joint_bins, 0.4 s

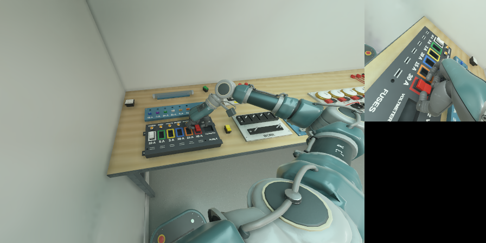R joints 57 79 -62 110 112 -65 -54, 426 -252 45, -2 0 -100, 23 97 -1, 15, tips 17 26 106, 17 68 108, 7 44 73, -10 41 65, -21 39 58. Torso joints 596. Base. Camera 123 -37 515, 60 -27 -75, -41 -91 0

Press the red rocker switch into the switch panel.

129 128 129 128 128 126 129 34 128 130 128 128 126 128 128 128 128 128 128 129 128 127 129 128 128 128 128
